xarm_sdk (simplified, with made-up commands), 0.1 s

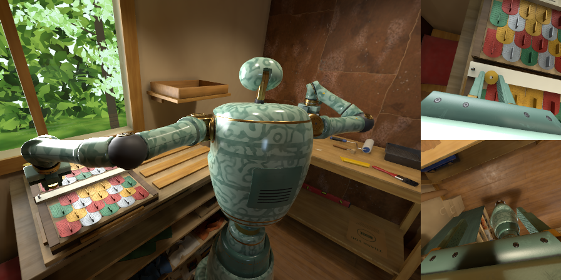R 337 -431 240, 0 1 -100, -86 -50 -1, 110. L 43 773 111, 39 29 -87, 58 -81 0, 28. Base. Camera -611 336 567, 90 -19 -40, -18 -98 6
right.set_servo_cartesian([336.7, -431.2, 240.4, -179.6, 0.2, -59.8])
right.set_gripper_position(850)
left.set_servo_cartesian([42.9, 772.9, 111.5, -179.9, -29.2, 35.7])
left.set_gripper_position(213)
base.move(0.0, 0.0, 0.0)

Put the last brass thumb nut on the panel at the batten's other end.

right.set_servo_cartesian([336.8, -431.2, 240.4, -179.6, 0.2, -59.8])
left.set_servo_cartesian([10.5, 792.4, 113.2, -179.5, -29.1, 35.5])
left.set_gripper_position(0)
